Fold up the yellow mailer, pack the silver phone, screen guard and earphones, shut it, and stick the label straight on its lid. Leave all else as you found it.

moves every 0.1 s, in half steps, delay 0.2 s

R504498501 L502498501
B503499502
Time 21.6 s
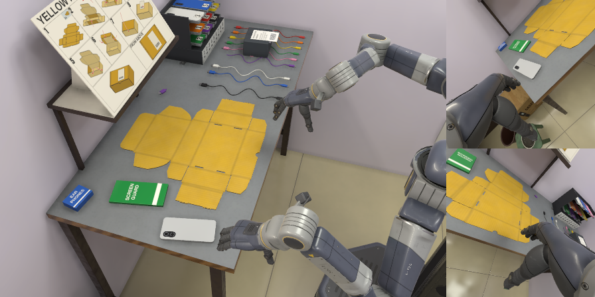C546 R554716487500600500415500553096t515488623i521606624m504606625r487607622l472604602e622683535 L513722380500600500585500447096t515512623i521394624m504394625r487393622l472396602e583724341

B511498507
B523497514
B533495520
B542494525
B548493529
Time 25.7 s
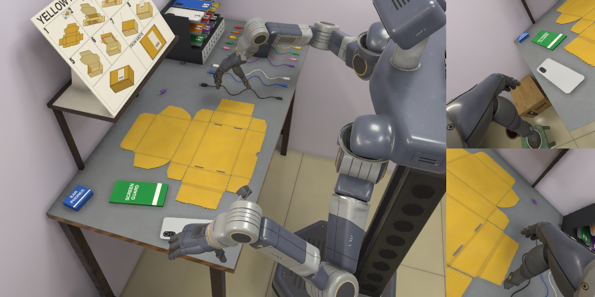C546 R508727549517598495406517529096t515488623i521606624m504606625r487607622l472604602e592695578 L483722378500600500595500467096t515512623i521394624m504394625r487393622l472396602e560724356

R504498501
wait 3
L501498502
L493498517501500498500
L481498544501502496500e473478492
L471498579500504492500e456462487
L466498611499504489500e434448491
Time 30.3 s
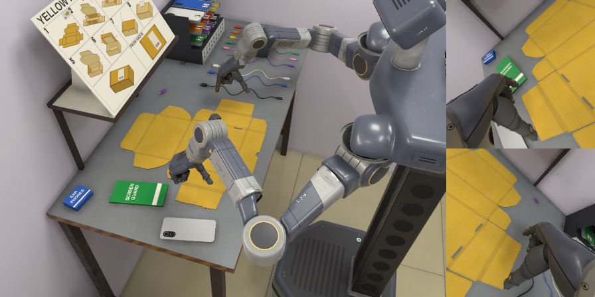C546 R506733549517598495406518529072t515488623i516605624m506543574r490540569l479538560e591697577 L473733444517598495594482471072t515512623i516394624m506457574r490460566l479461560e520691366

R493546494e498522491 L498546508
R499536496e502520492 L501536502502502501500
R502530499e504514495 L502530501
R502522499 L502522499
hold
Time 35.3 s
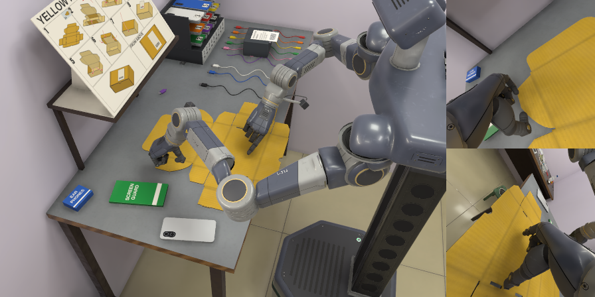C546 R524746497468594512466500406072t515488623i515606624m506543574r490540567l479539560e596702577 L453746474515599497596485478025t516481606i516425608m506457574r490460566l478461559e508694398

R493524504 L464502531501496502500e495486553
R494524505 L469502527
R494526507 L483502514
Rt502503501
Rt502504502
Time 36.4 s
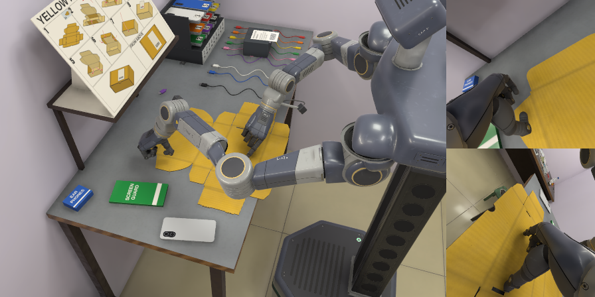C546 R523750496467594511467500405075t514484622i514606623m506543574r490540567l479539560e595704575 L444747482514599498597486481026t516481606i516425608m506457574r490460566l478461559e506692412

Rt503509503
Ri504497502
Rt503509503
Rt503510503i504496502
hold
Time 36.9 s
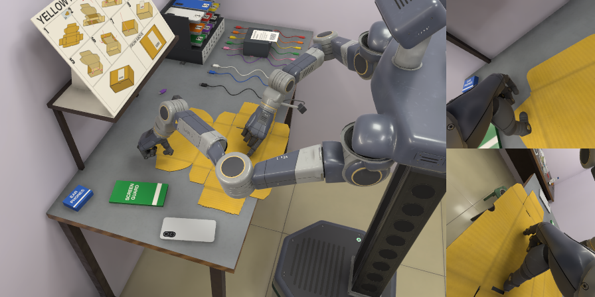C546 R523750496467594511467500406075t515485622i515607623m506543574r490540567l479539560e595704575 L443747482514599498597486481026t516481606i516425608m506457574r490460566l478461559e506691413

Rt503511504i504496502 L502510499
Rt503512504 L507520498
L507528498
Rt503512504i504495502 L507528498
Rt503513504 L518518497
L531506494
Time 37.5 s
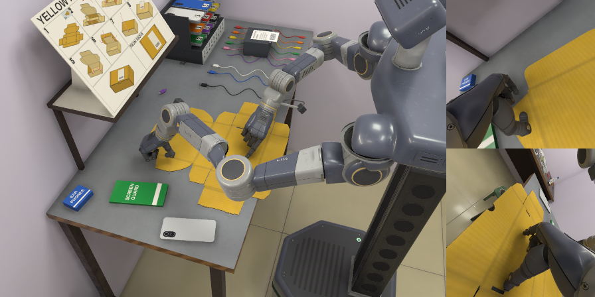C546 R523750496467594511467500406075t515486622i515607623m506543574r490540567l479539560e595704575 L445750482514599498597486481026t516481606i516425608m506457574r490460566l478461559e507694412

Rt503513504i504493503 L525492493
L514484496
Rt503514504 L509478496i501507498
Ri503492503 L509474498i501509498
Rt502515504 L511474499i501511497e495482494
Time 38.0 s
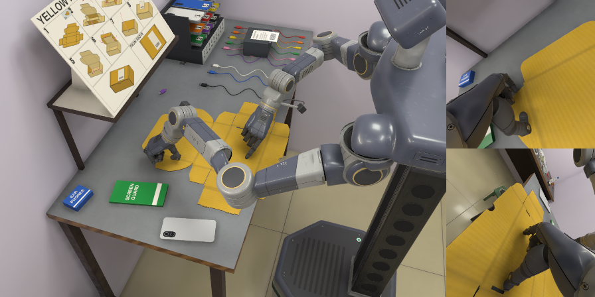C546 R523750496467594511467500406074t515486622i516607623m506543574r490540567l479539560e595704575 L449751481513599498597487481029t516481606i515418609m506457574r490460566l478461559e507695408

L513474498499500498500i502512497
Rt502516504i503492503 L513474498i502514496
L513478498499500496500i502515496
Rt503517504i503491503 L496488505498502487500i503516496
L473502513495502476500i503517496
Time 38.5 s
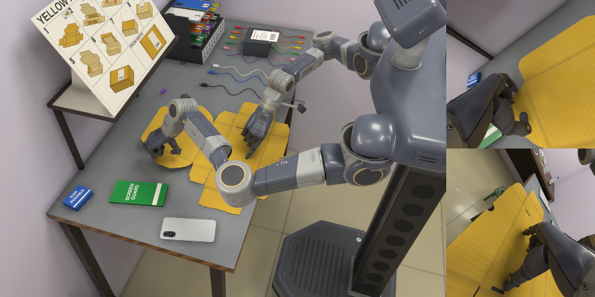C546 R523750496467594511467500406075t515485622i516607623m506543574r490540567l479539560e595704575 L450743480513599498597487482029t516482606i515418609m506457574r490460566l478461559e506691406

Rt502518504i502491503 L473518515495502476500i502514496
Rt503518504i502490503 L481530509497500480500i500499501
Rt503518504 L487536502498500485500i498492503
Ri502489504 L492538500498500487500i499491503
Rt504519504 L510526495i499494501
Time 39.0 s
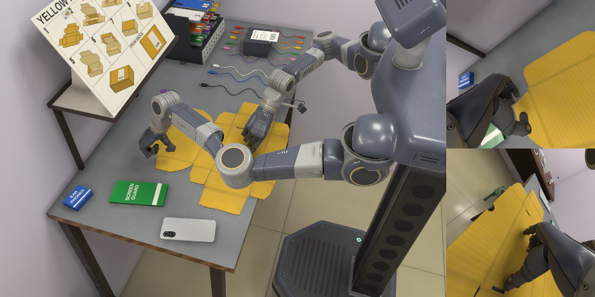C546 R523750496467594511467500406074t514486622i515608623m506543574r490540567l479539560e595704575 L446745482530595494594470482021t516482606i518434605m506457574r490460566l478461559e506689419

Rt504519505i503488504 L532510489501500504500
Ri502488504 L533486487502500513500e493510425
Rt504520505i502487504 L521462492505502518500e494494436
L512452493505508518500
L513450491506512516500
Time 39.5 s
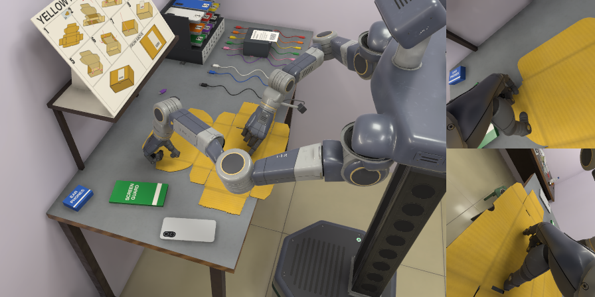C546 R523750496467594511467500405074t515486622i515607623m506543574r490540567l479539560e595704575 L451749480531595494593469482026t516482606i516425607m506457574r490460566l478461559e506692414

Ri502487504 L516452488507518512500
Ri502486504 L517454484508524509500
L519458485507530504500
L519462485506532502500e506492458
L512474489504522501500
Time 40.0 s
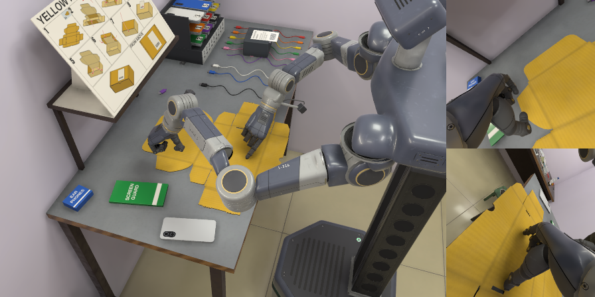C546 R523750496466594511468500405074t515487623i515607623m506543574r490540567l479539560e595704575 L455735477516599497593484467026t516482606i516424607m506457574r490460566l478461559e506690400

Ri502485505 L504490495
hold
Rt505520505
hold
Ri502484505
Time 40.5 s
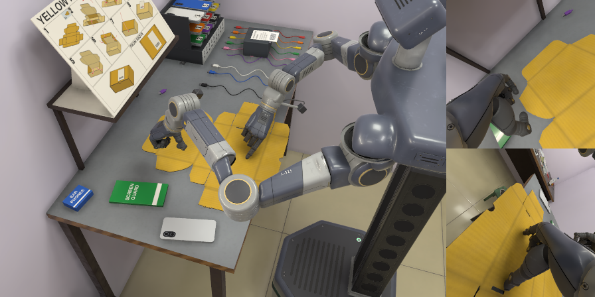C546 R523750496466594511468500405074t514486622i515607623m506543574r490540567l479539560e595704575 L458729475514599498587486452026t516482606i516424607m506457574r490460566l478461559e507689394

L493510504500496500500
L476534512498484499500
L461552518496474501500
L456558521495470503500
L458556521495472503500
L466552517497476503500
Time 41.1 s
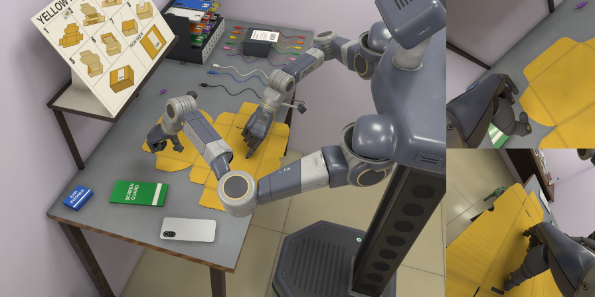C546 R523750496466594511468499405073t515486622i515605624m506543574r490540567l479539560e595704575 L453736477515599498591486462026t516482606i516424607m506457574r490460566l478461559e507690399

Ri503487504 L476546512497482503500e500506535
L488538507499488502500
L495530503
Rt505521505 L502528501499498502500
L506522500499500502500
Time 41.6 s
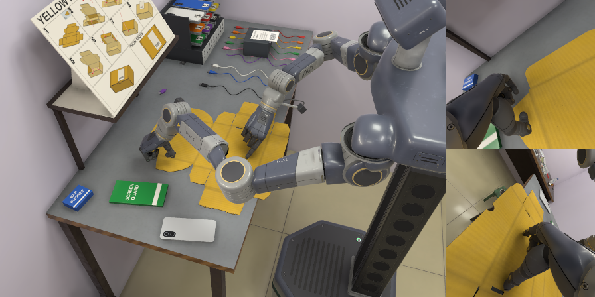C546 R523750496466594511468499405073t515486622i515605624m506543574r490540567l479539560e595704575 L445749481513599498597487482026t516482606i516424607m506457574r490460566l478461559e506693410

L513514500
Ri502487504 L516504496
L520502495500500500500
Ri502488504 L518502497i500501501
hold
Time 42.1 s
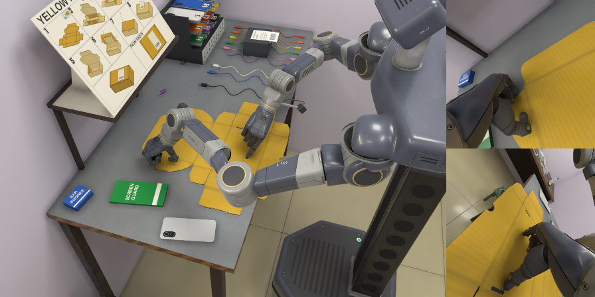C546 R523750496466594511468499405073t515486622i515605624m506543574r490540567l479539560e595704575 L447753481512599498598488482026t516482606i516424607m506457574r490460566l478461559e507696409

Li500506500
L506506500i501508499
Li501509499
L507504498i501510499
L509498498i501511499
L509492496i501512498
L511486497i502514497
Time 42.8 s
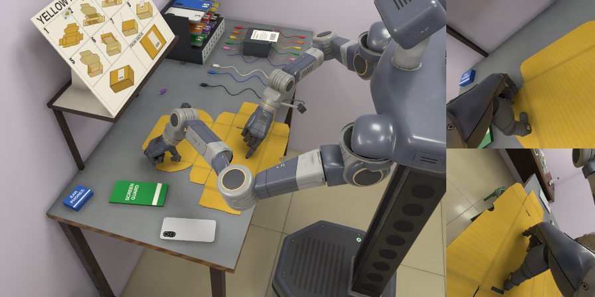C546 R523750496466594511468500405073t515487623i515605624m506543574r490540567l479539560e595704575 L449753480511599498598489482029t516482606i516419608m506457574r490460566l478461559e507696407

Ri502488503 L511480499
L513478500i503516496e495484494
Rt505521504i502489503 L515478500i503516495
L516478501i503517494
L516478501499502496500i503518494
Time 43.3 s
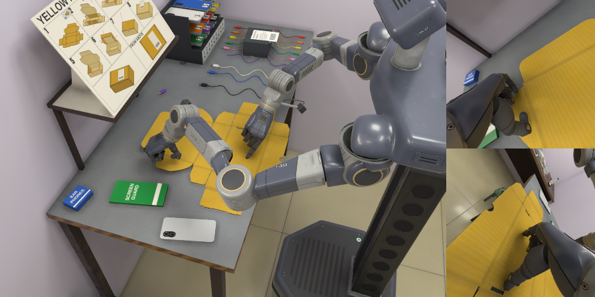C546 R523750496466594511468499405073t515486622i516604624m506543574r490540567l479539560e595704576 L450748480511599498598489483029t516482606i515419609m506457574r490460566l478461559e507694405

Rt505522505i501490502 L518478501i503519493
Rt505523505i501491502 L520484502499502496500i503519493
Ri500492502 L518494503i503520493
Ri500493502
Rt505523505i500494501 Li503520494
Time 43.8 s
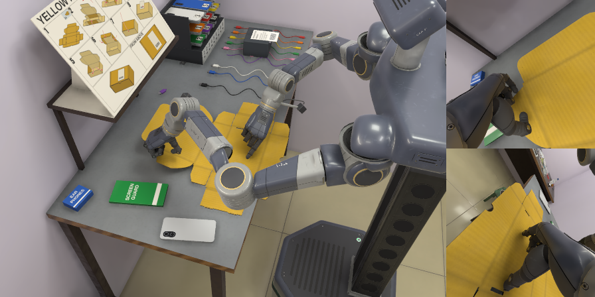C546 R523750495466594510468499405073t515486622i516604624m506543574r490540567l479539560e595704576 L451741479512599498598488483028t516482606i516421608m506457574r490460566l478461559e506691404

Rt505524505 Li503520494
Ri500495501 L517502505500502494500i503521494
Ri501496501 L522488502499502489500
Rt506524505 L525478499498502487500
Rt506523505i501497500 L527476500498502487500i503519493
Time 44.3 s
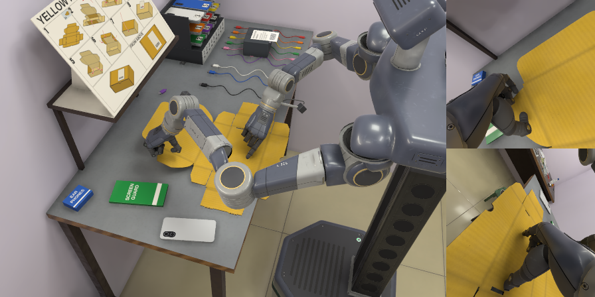C546 R523750496467594511468499405073t515486622i516605624m506543574r490540567l479539560e595704576 L451739478513599498598487484027t516482606i516423607m506457574r490460566l478461559e506690404

Rt505522505 L527476500496504484500i503516495
Rt505521505i500498500 L527478501497504482500i502512497
Rt505520505 L528478504497502480500i501507500
Rt506520505i500499500 L527478501495502480500i500502502e496476513
L516472494495502480500i498489505
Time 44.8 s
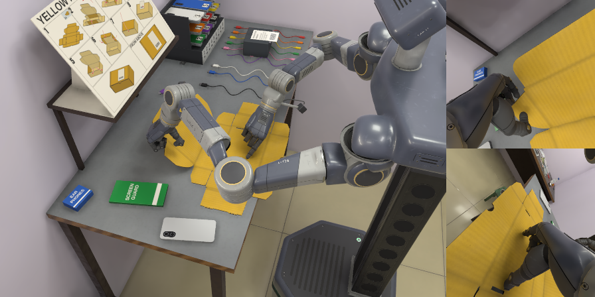C546 R523750496467594511468500405072t514487623i515605624m506543574r490540567l479539560e595704576 L456731476526597496595474484018t516482606i519439602m506457574r490460566l478461559e505686405

Rt507518504i501499500 L517472492498502479500i497485505
Rt507517504i501499500 L519474493498500479500
Rt507517504i501499500 L519474493495500480500i499493501
Rt507517504 L516480494497500482500
Ri501500500 L509490496499500489500
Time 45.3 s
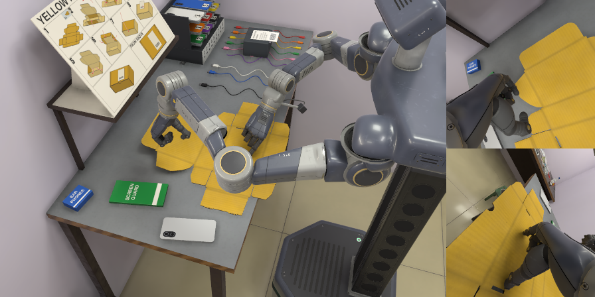C546 R523750496467594512468501405072t514488623i515607623m506543574r490540567l479539560e594704576 L463723475543590493588456484025t516482606i516427607m506457574r490460566l478461559e505681409

hold
Ri501500499
hold
Rt507516504i500501499
hold
L498502499
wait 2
L480518505500500508500
Ri500502499 L462536510502500515500
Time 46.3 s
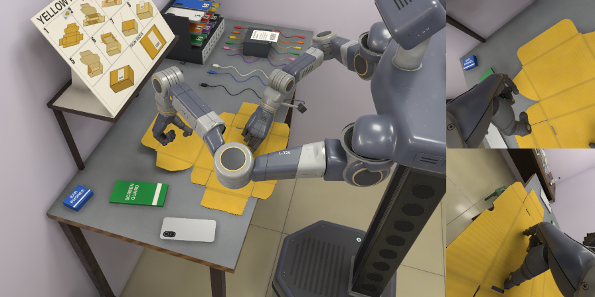C546 R523750496467594512468501405072t515488623i515607623m506543574r490540567l479539560e594704576 L465721474549587492585450485026t516482606i516425607m506457574r490460566l478461559e504679410

L457542512503500518500
Rt508515504i501502499 L455540512503500518500
L457538512503500518500
L457538511503500518500
L462542510502500515500
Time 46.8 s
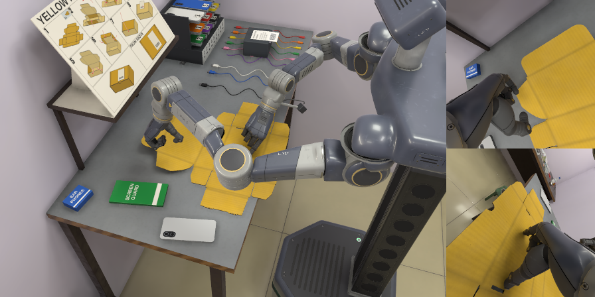C546 R523750496467594512468501405072t515488623i515607623m506543574r490540567l479539560e594704576 L454730477537593494591463484026t516482606i516425607m506457574r490460566l478461559e505683412

Rt507514504i500502499 L466544509502498513500e502510509
L477546506501498502500e504510514
Rt507513503 L491548502500500494500
L498552499498500487500
Rt507512503 L504550499498500485500
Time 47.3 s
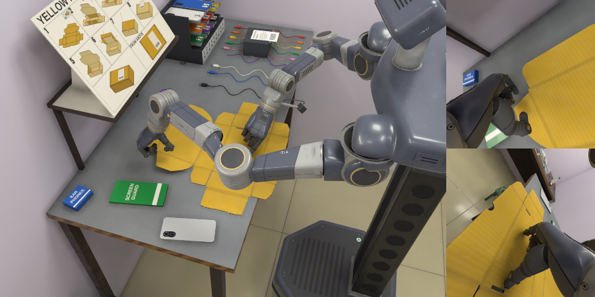C546 R523750496467594512468501405072t515488623i515608623m506543574r490540567l479539560e594704576 L446742479529596495594470484026t516482606i516425607m506457574r490460566l478461559e505687416

L523532494500500494500
L539508488500500506500
L533480487502502515500
L519460491505504520500
L515452492505508518500e499486448
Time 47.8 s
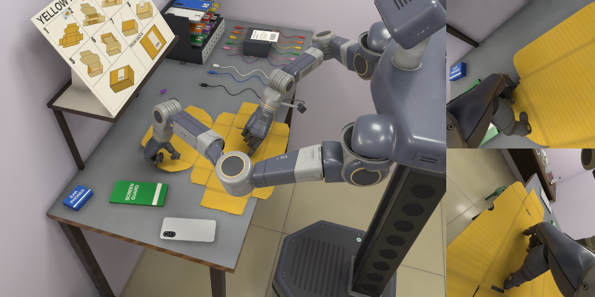C546 R523750496467594512468501405073t515487623i515608623m506543574r490540567l479539560e594703575 L451749478532595495593468484026t516482606i516424608m506456574r490460566l478461559e506692415

Ri501503498 L515452490506512514500i500502500
L518452489507520510500i500503499
L518454487506526508500
Rt508513503 L519456485507530506500i500504499
L517462484508530502500
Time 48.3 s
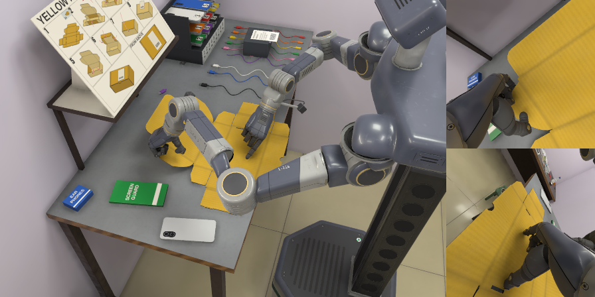C546 R523750496467594512468501405073t515488623i515608623m506543574r490540567l479539560e594703575 L456736475517599497594483470027t516482606i516423608m506457574r490460566l478461559e507690400

L511478491504518501500
Rt507512503 L503492497502506501500
Rt507511503
hold
L502498501501502498500
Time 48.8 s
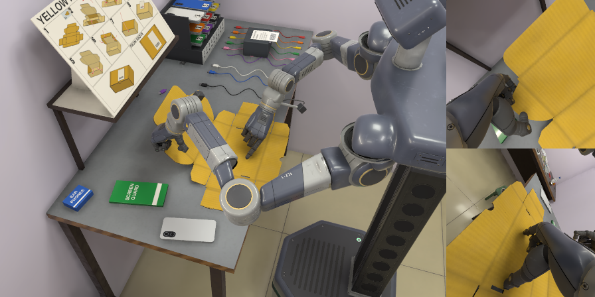C546 R523750496467594512468501405073t515487623i515608623m506543574r490540567l479539560e594703575 L459730473514599499588487454025t516482606i516425608m506457574r490460566l478461559e508690392

L510488495505520497500i500501499e503494482
L516476488509538496500e509502469
L519470485512546495500e510508472
L521470485512548493500i500501499
L519474485512548493500
